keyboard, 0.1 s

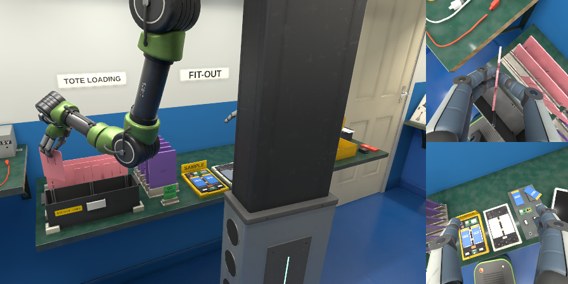R 149 423 1339, -20 76 62, 97 5 25, 126, tips 0 -75 146, 12 74 147, -12 74 147. L -586 469 1023, -47 88 9, 30 6 95, 0, tips 0 8 145, 12 -7 147, -12 -7 146. Base. Camera 1542, 1 37 93, 100 -3 0

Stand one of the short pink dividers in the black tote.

L> d2 s7 e4
